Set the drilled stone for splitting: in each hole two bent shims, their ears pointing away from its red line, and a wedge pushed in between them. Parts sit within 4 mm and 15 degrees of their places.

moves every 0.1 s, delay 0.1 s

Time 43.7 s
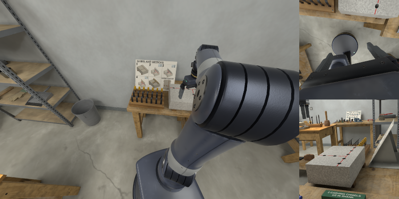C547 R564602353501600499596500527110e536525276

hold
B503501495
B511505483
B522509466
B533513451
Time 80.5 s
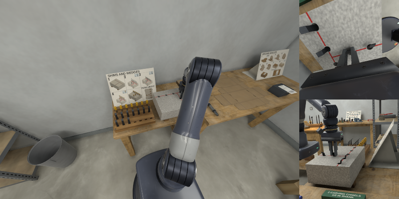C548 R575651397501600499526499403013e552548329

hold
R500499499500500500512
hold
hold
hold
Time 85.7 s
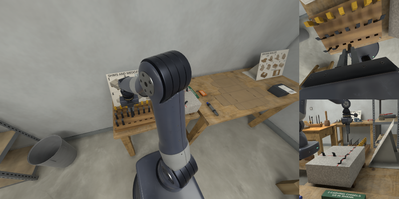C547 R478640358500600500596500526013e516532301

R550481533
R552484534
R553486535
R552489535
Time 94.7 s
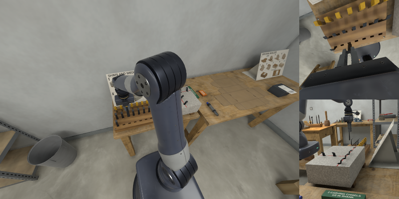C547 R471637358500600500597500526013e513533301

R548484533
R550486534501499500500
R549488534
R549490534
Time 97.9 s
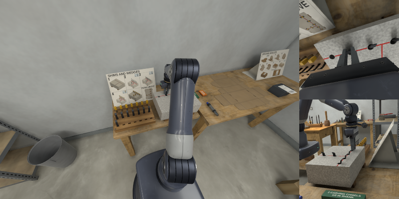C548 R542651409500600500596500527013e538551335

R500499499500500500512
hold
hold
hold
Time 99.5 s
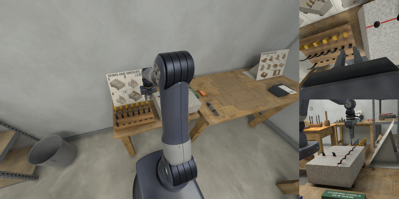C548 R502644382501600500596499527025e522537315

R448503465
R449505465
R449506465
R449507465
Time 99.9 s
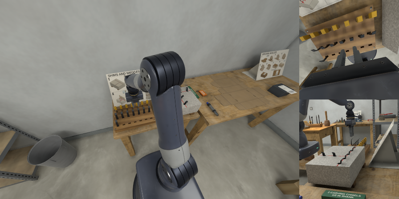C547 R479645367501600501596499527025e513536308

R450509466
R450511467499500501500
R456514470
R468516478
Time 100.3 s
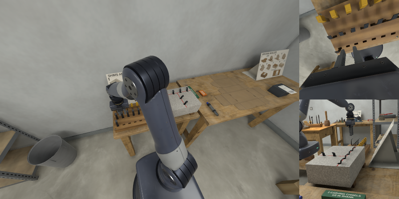C547 R456649352501600500596499527025e502538304

R481513487
R493507495
hold
hold
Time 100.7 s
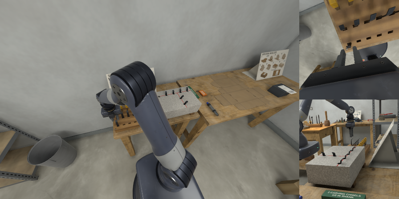C547 R447655346500600500596500527025e496541304

hold
R501510500
R500521499
R500521499
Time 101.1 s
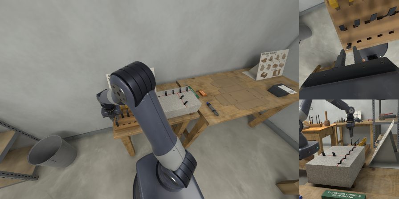C547 R446657346500600500596500527025e495542305

R501514500500500500474
R502507500
hold
hold
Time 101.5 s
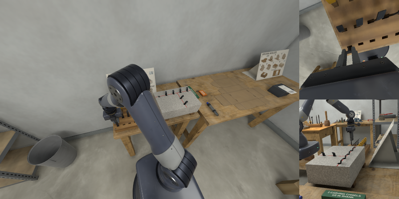C547 R446664346500600500596500527014e492544307

R501496500
R501479500
R503460501
R513448508
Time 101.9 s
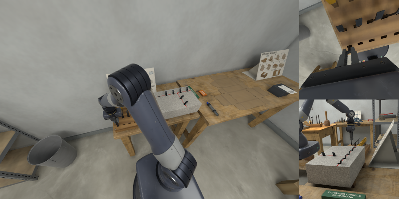C548 R447660346500600500596500527013e494543306

R525448517
R537456526
R545466532
R549475535
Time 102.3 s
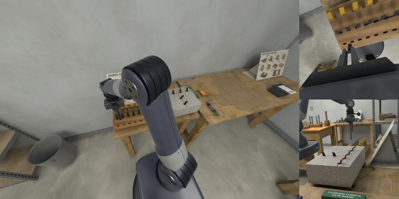C547 R456639353500600500596500527013e506535301

R551479537
R552483537
R553486538
R553489538
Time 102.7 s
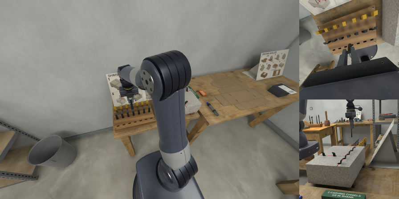C547 R478630369500600499596501527013e516533303

R553491539
R553493539501499500500
R553495539
R553497539
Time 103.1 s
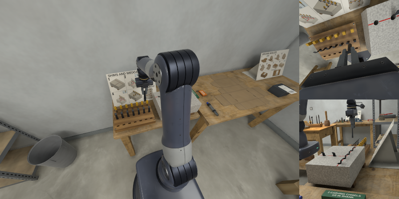C548 R501626385499600499596501527013e523535310

R552499537
R544500530
R532501522501500499500
R516501512
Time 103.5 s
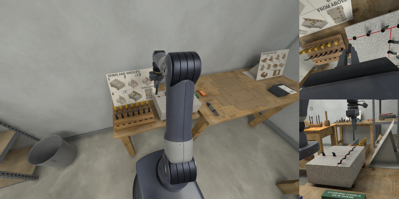C548 R522625401499600499596501527013e530540321

hold
R500500499
hold
hold
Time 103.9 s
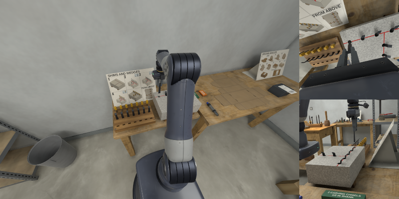C548 R526626404500600500596500527013e531541323

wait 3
R500499499
hold
hold
R500510499
R500521499500501500500
R500524499
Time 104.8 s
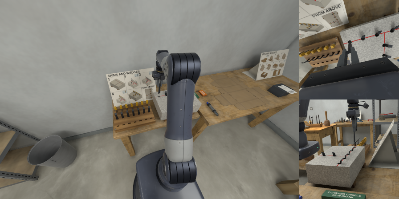C547 R526627404500600500596500527013e531542324

R500522499
R500526499
R500530500
R500531500
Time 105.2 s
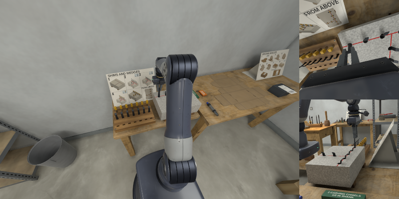C548 R526639404500600500596500527013e531544327

R500527500
R500518499
R500508499
R500503499
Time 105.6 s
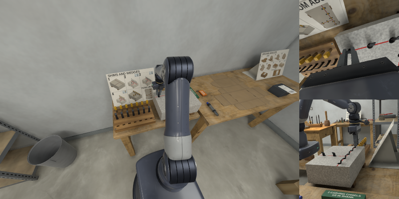C548 R526650404500600500596500527013e530548331

hold
hold
hold
R501499499500500501512
hold
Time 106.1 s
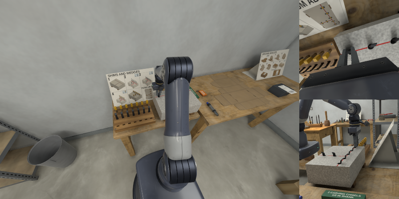C548 R526651404500600500596500527013e530548332

hold
hold
R500490500
R500476499
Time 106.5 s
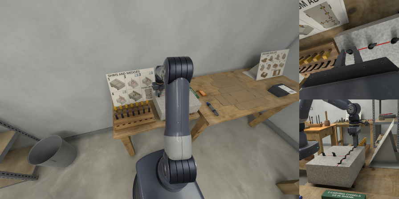C548 R526651404500600500596500527025e531548332

R494473490
R482486475
R473498465
R470505462
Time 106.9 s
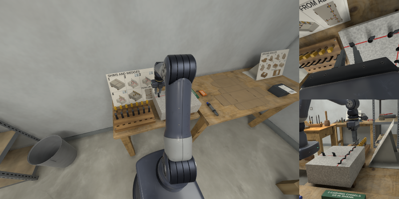C548 R522643400500600500596500527025e529543325

R471511463
R473517465
R478521471
R486522481
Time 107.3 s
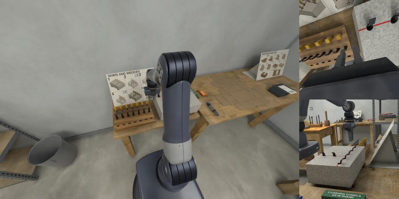C547 R510648384500600500596500527025e524538317

R494518490
R498509497
R500502499
hold
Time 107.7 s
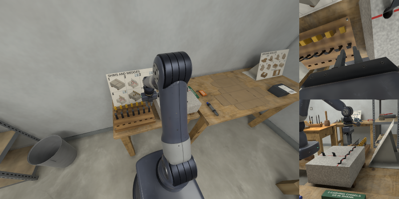C548 R505655379500600500596500527025e522539318

hold
hold
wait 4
R501501500
R501510499
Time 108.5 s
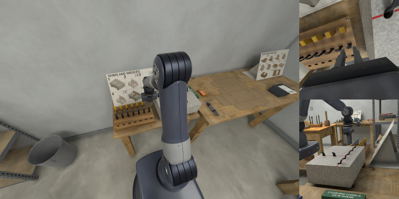C548 R506655379500600500596500527025e522539318

R500519499
R500520499
R500515499500501500474
R501507499
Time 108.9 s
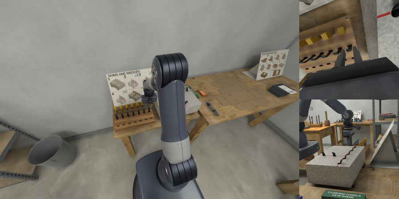C548 R505662379500600500596500527025e521542322

hold
hold
R500497500
R500480500
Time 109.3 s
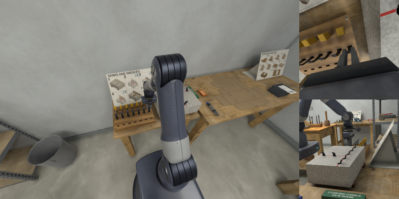C548 R506664378500600500597500526013e521542323

R501460500500501500500
R505449501500511500500
R511448503500523500500
R520451508500534500500
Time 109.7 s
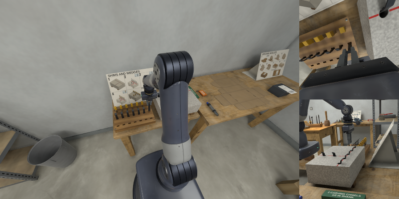C547 R506650379500600500598500520013e523537315

R528456511499541500500
R535462515499545500500
R540470517500545500500
R544479519500545500500
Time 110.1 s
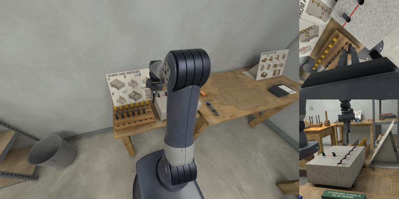C547 R517630384500600500592500462013e529533309

R547486520500545500500
R549493521500544499500
R550497521500545499500
R550499521500546500500
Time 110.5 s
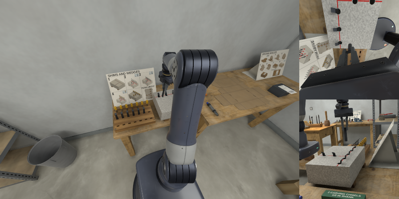C548 R537623393500600500548500412013e536535313

R550500521500545500500
R550500521500545500500
R549500521500545500500
R548500521500544500500
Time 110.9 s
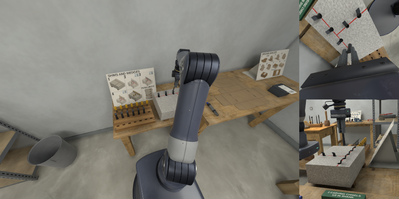C548 R559623402500600500481500402013e544541322

R549501521500545499500
R550502521500546499500
R548502520500544500500
R540503516500537500500
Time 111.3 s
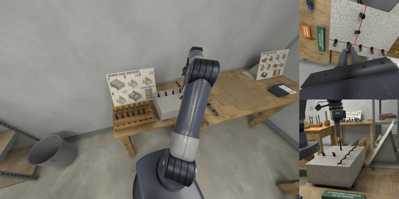C548 R580624411500600500424500436013e554551332

R528503511500526499500
R515501506501514499500
R505500502501505500500
hold
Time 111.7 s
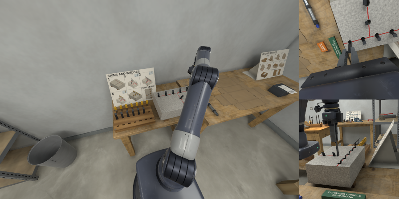C548 R594626417500600500404500472013e561561339

hold
hold
hold
R499499498
hold
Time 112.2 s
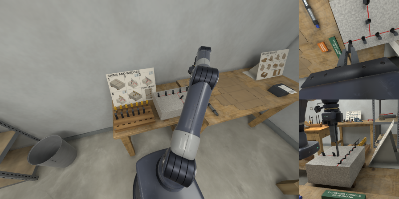C548 R594626417500600500404500473013e562561339

R499499499
hold
R499499499
hold
R500501499
R499511498500501499500
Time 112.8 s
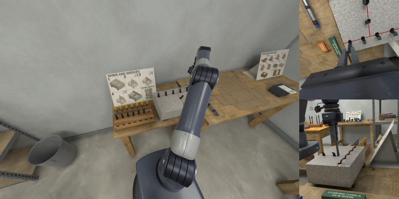C548 R593626417500600500404500472013e561561339

R498521498
R498523499
R500521499
R501524499
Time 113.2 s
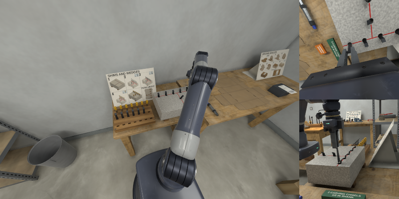C548 R593635417501600500404501473013e561561339

R500530498
R500531498
R500527498
R500518499
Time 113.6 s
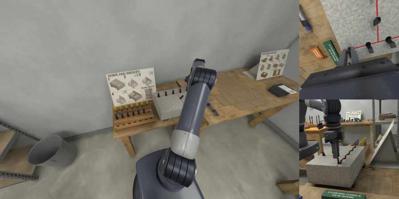C548 R593647416501600500404501473013e562564341

R500509499
hold
hold
hold
R500499499500501500512
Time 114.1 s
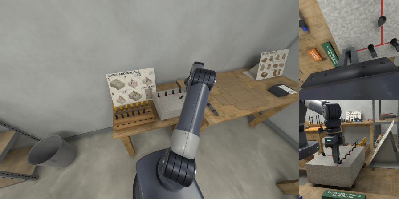C548 R593651416501600500404501473013e562565342

hold
hold
hold
R499497499
